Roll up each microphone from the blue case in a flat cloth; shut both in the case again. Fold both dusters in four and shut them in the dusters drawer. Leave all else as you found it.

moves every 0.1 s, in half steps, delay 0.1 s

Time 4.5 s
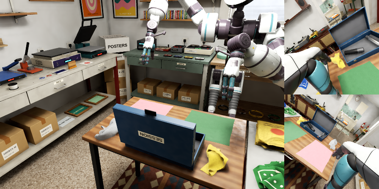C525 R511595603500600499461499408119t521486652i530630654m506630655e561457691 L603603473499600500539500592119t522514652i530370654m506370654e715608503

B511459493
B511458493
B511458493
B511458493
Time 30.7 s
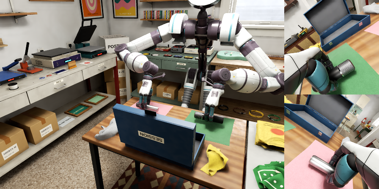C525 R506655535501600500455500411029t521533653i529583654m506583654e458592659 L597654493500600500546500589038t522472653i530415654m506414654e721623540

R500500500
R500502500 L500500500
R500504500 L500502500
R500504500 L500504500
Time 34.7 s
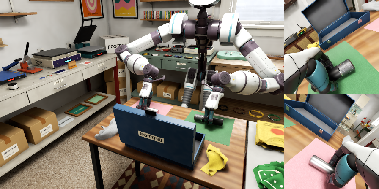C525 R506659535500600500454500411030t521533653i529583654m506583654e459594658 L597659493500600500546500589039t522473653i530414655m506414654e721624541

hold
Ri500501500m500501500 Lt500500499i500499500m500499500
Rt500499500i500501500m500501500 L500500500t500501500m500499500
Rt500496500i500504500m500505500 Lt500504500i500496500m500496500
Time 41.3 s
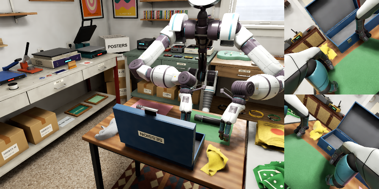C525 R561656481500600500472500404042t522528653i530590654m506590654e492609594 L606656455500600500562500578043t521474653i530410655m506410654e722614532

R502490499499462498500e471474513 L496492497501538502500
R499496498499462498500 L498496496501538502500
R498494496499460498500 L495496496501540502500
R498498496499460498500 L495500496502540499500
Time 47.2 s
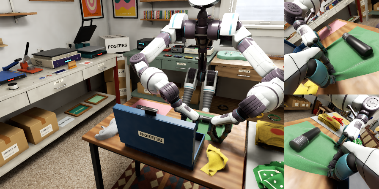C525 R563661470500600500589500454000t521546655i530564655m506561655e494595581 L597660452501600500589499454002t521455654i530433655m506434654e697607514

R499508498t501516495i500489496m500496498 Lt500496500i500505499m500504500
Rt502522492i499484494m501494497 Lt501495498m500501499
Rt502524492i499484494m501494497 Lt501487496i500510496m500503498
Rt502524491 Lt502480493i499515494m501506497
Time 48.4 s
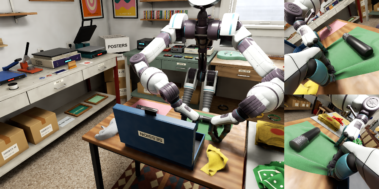C525 R563661470500600500589500454000t522547654i532563655m506558654e494596581 L596660453500600500589500454000t521452654i531435655m506438654e697608514

R506472511496500502500 L508476512498500501500
R508462516494500501500 L509464518495500503500
R511460521492500502500 L511462521494500505500
R512462523491500505500 L512462523492500506500
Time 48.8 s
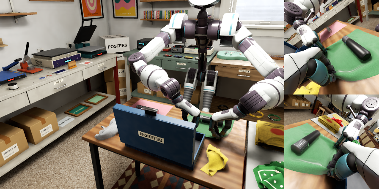C525 R564656472499600497589500454000t522547654i532563655m506558654e492594583 L598655455499600498589499454000t521452654i531435655m506438654e700607515

R515462524491500505500 L514464527491500505500
R516468528491500505500 L515466528491500505500
R516468530491500505500e472482519 L516468530491500505500
R517468534491500505500e473480518 L517470532492502506500
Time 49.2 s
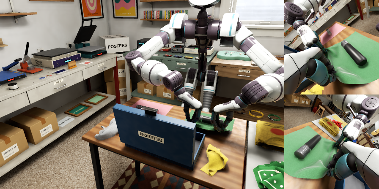C525 R567649477495599491589500454000t522547654i532563655m506558654e486591587 L600648460496600491589500454000t521452654i531435655m506438654e709605518

R516470535491500505500 L517470534490502507500
R518474536491500505500 L518474536490500507500
R518480536489500506500 L519480537491500505500
R522482538489500506500 L520484539491500505500
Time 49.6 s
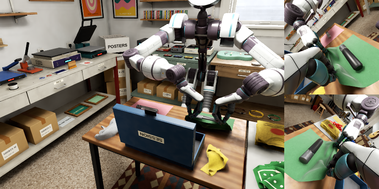C525 R570643484492598484589500454000t522547654i532563655m506558654e481588590 L604642467492598484589500454000t521452654i531435655m506438654e719603522

R521484541491498505500 L520482539489500506500
R521488541491498505500 L524488542489500506500
R523490540489500506500 L524490542490500507500e555476528
R524496542489500506500 L521496541490500507500
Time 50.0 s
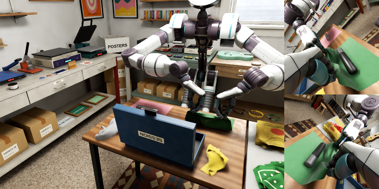C525 R574639492488596476589500455000t522547654i532563655m506558654e478588595 L608639474488596476589499454000t521452654i531435655m506438654e729600528

R522502543489500506500 L521502541490502507500
R522506543488500506500e492510520 L522506543489502506500
R521510541488500506500 L522510543488500506500
R520510539488500506500 L520510539488500506500
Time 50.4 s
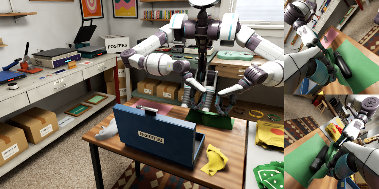C525 R578639500484594468589499454000t522547654i532563655m506558654e476590599 L612639482484594469589500454000t521452654i531435655m506438654e740596534

R518512536492500506500 L517510534492500506500
R513508525494500505500 L512506523494500505500
R509504513495500503500 L507506514
R503504505 L504504507498502501500
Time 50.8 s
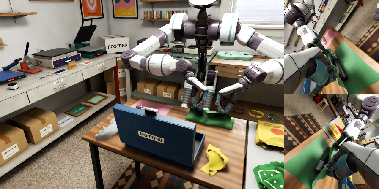C525 R581641506481591463589500454000t522547654i532563655m506558653e476593602 L615641488481591463589500455000t521452654i531435655m506438654e748591540

hold
hold
hold
hold
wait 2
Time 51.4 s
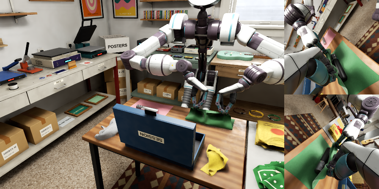C525 R582641506481590462589500454000t522547654i532563655m506558653e476594603 L615641489480591463589500454000t521452654i531435655m506438654e749590540

hold
R502502504498500501500 L501502502498500501500
R504504507496500502500 L504504507496498502500
R507510514495500503500 L507508514493498504500
R510512520491500505500 L510510520489500506500
R514516527488500508500 L513514525488500506500
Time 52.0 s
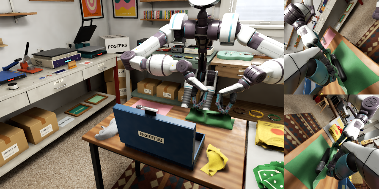C525 R582642507480589460589500454000t522547654i532563655m506558653e476596603 L616642490480590460589500455000t521452654i531435655m506438654e751589542

R515518528487500509500 L514518527486500507500
R514520527486500507500 L513522529486500507500
R514524527484500508500 L513526525484500508500
R512528523484500508500 L512528523485500510500
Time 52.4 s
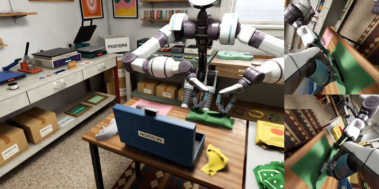C525 R585645512476585453589500454000t522548654i532563655m506557653e477601607 L618645494476584452589500455000t521452654i531435655m506438654e757584547

R511532521482500509500e510536524 L510530520483500511500
R508534516482500509500 L508532516482500509500
R507536514483500511500 L507534514482500509500
R505534509485500510500 L506532511484502508500
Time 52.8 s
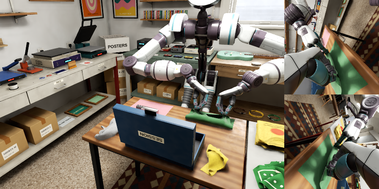C525 R587651516471577443589500454000t522548654i532563655m506557653e479609612 L620650498471577443589500455000t521452654i531435655m506438654e761580551

R503530505486500507500 L504528507486502507500
R502522504489500506500 L502520504489500506500
R500516504493500504500 L501514502
L500506500498500501500
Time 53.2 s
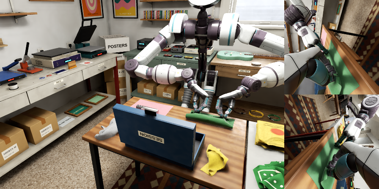C525 R587656517467570436589500454000t522548654i532563655m506557653e482615617 L621656499467569436589500454000t521452654i531435655m506438654e763582555

hold
hold
hold
hold
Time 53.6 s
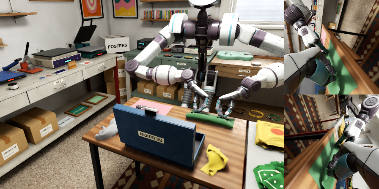C525 R587657517466568435589500454000t522548654i532563655m506557653e482616617 L621657499467568435589500454000t521452654i531435655m506438654e763582555

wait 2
R498500501t502519493i497488495m500500499 L503500501t502483494i498512495m500503498
R497500504t500504497i498503499m499513501 L506500499t501498498i499498499m499491500
R496500505t500486499i499518500m499527503 L508500498t500515500i499488499m499483500
R494500505t501479500i500523499m500521501 L506500499t501521500i500478499m500480500
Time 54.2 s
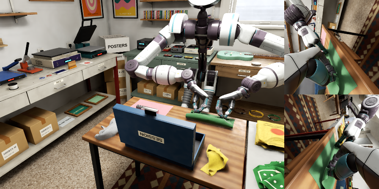C525 R587657517466568435589500454000t521549653i530565655m506561653e482616618 L621656499467569435589500454000t521451653i530434655m506436654e763581555

R494500505t500479501i500521500m501516500 L506500499t500520501i500479500m500483501
R494500505t500490500i500510499m500509499 L506500499t500510500i500488500m500489500
R496500505i500502500m500506500 L508500498t500503500i500497500m500495500
R496500505 L508500498
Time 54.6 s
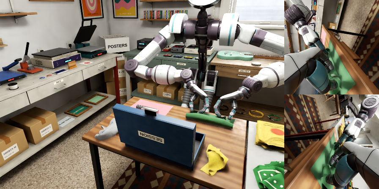C525 R586657518467568435589500454039t521528653i530589655m506586654e481616619 L622656499467569435589500454039t521472653i530412654m506413655e764579555

R496500505 L508500498
R494500505 L506500499
hold
hold
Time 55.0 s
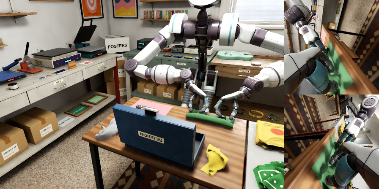C525 R585657519467568435589500454040t521528653i530588655m506588654e480616620 L624656499467569435589500454040t522473653i530412654m506412654e764577555

hold
hold
R502498504 L504496503
R503492510502500499500 L506492508
R503484519505502497500 L514484513504498498500
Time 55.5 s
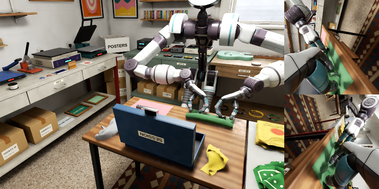C525 R585657520467568435589500454040t521528653i530588655m506588654e480616621 L624656499467568435589500454040t522473653i530412654m506412654e765576555

R502474526506504495500 L518476518507496496500
R498468526510508493500 L523468513512494494500
R492462524515512490500e487478493 L524464508516490492500
R483458515519516488500e486472487 L523460497520486492500
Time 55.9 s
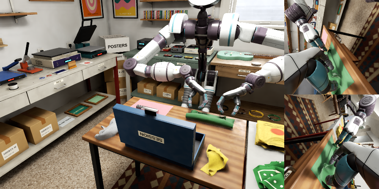C525 R585652525467573440587499451040t521528653i530588655m506588654e478614621 L629651502471573439590500457040t522473653i530412654m506412654e766568554

R477458512522518486500e485470488 L521460489523482493500
R473460509522518486500e486474489 L520460483525480492500
R474458507521520485500e486474489 L520460483524480490500
R476462506519518485500 L519464485522482491500
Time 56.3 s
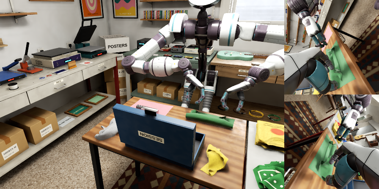C525 R580644528468584455581499441040t521528653i530588655m506588654e475609619 L633644500482584448595501469040t522473653i530412654m506412654e767556552

R480468506519516488500 L516468487519486493500
R485478506513512491500 L512478492513490495500
R492486502 L508486494510492497500
R496494500504502498500
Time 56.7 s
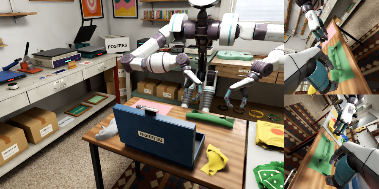C525 R577638530472590468574500433040t521528653i530588655m506588654e473605618 L637638499490590457597500478040t522473653i530412654m506412654e767551551

hold
hold
R500500500 L500500500
hold
R496498500t500498500i500502500m500502500 L498500501t500503500i500497500m500497500
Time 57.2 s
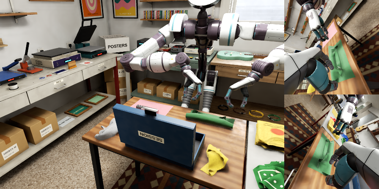C525 R576638530472591469574500433040t521528653i530588655m506588654e473604618 L637638498491590458598500479040t522473653i530412654m506412654e767551551

R488498499502500499500 L496500500501496502500t500506500i500494500m500493500
R471498497503500496500 L491500500503490505500t500509500i500491500m500490500
R452496493506498495500 L486500498505484506500t500511500i500490500m500489500
R433494492510498493500 L481502498507480510500t500511500i500489500m500489500
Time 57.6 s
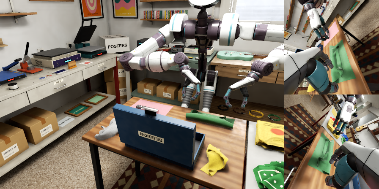C525 R573637530473591470574500433044t521526653i530590655m506590654e471603620 L636638498491591459599502483056t521480653i530404654m506403654e767552551

R421492491511498490500 L477502499508474512500t500511500i500489500m500490500
R416492489512498489500 L476502501509472513500t500511500i500489500m500490500
R414494490512496489500e462448553 L476500501509472513500t500511500i500489500m500490500
R414494490511496490500e467450549 L475500499509472513500t500510500i500491500m500490500
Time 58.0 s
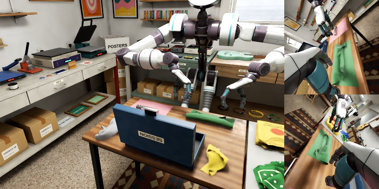C525 R558636528479595477576501434044t521526653i530590655m506590654e464594630 L631638498490593464599511501084t521494653i530389655m506390654e766559551

R412496491509496491500e474456545 L474500498509472513500m500494500
R412500491510496493500e478464541 L473504500509472513500
R413496489510496493500 L475502499508472512500
R414498490510496493500 L474504502508472512500
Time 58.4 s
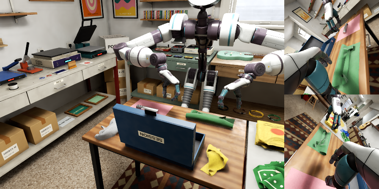C525 R540636526485597482578500437044t521526653i530590655m506590654e458585639 L626638498488594468596519521100t521502653i530382655m506382654e765570553

R413500493508498494500 L473504500506472512500e483606532
R413502493508498494500 L472506503503472514500e477614539
R413502493506496495500 L472506503503470514500e471616544
R416502494507496496500 L471508506501470515500e463616546
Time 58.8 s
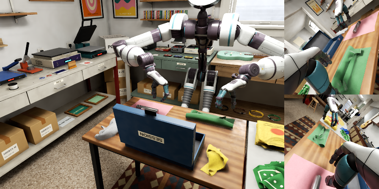C525 R524636525491599488579500439044t521526653i530590655m506590654e456581645 L621639499486594470588526540100t521502653i530382655m506382654e762590559

R415502492507496496500 L469508505501472515500e456616550
R416506494507496496500 L468514508498472514500e448620556
R413502493507496496500 L468512508497472515500
R414504495507496496500 L467514510497472515500
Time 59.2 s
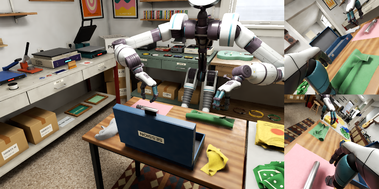C525 R507636524494599492581500442044t521526653i530590655m506590654e455579648 L615641500482593468574534557100t521502653i530382655m506382654e754613568

R416504494507496496500 L467514510495472516500
R416504494505496497500 L464514509495470516500
R415502492507496496500 L465516511494470514500
R419504495507496496500e500494482 L465514511496474513500
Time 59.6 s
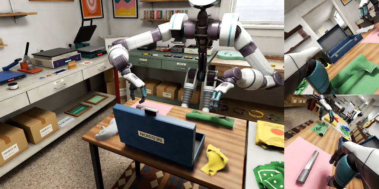C525 R490637523497600496583500444044t521526653i530590655m506590654e455579647 L608644501478590462557543570100t521502653i530382655m506382654e740635583

R427504495505496497500e500492482 L470512511495476512500
R442502496504498498500 L476510506496480509500
R462500497 L485508506497486506500
R479500498503500501500 L492506502
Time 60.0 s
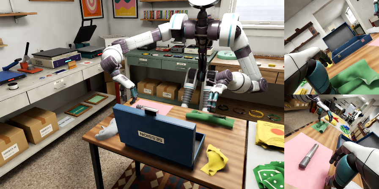C525 R476637522500600499584499446044t521526653i530590655m506590654e455578644 L602646502477587457542549576100t521502653i530382655m506382654e723650597

L496504502498498501500
hold
L500500500
hold
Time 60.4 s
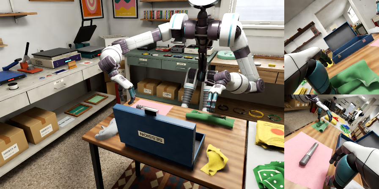C525 R475637521500600500584500446044t521526653i530590655m506590654e455578643 L602647503477587456540550577100t521502653i530382655m506382654e720652600

Li500499500
Lt521491502i501489497m500495500
Lt557458494i503469489m500480499
Lt569425473i505456478m500454491
Lt544404450i506462476m501444479
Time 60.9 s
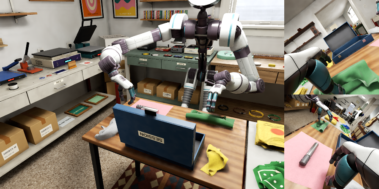C525 R475637521500600500584500446044t521526653i530590655m506590654e455578643 L602646503477587455540550577098t549489655i531368651m506374655e720652600

Lt497412446i504477482m501461480
Lt479445464i502490491m501482486
Lt479477486i501492491m500489489
Lt488492497
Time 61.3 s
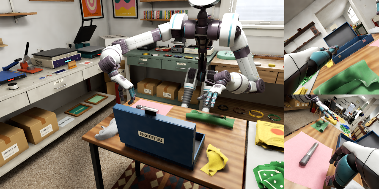C525 R475637521500600500584500446044t521526653i530590655m506590654e455578643 L602646503477587456540550577036t585380595i537328626m506318634e720652600

Lt516508498i500499499m500498499
Lm500502502
Lt517509497
Lt516509496
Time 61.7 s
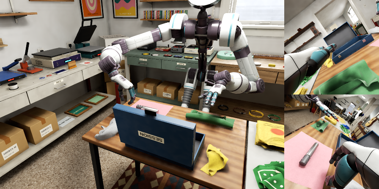C525 R475637521500600500584500446044t521526653i530590655m506590654e455578643 L602646503477587455540550577041t589380591i537325622m506313629e720652600

Lt514509496
Lt514510497
Lt515512496
Lt515514496
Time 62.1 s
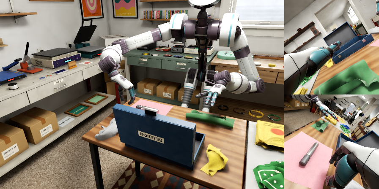C525 R475637521500600500584500446044t521526653i530590655m506590654e455578643 L602646503477587455540550577051t607391587i537325623m506314629e720652600

Lt514514495
Lt514515495
Lt513516495
Lt512516494
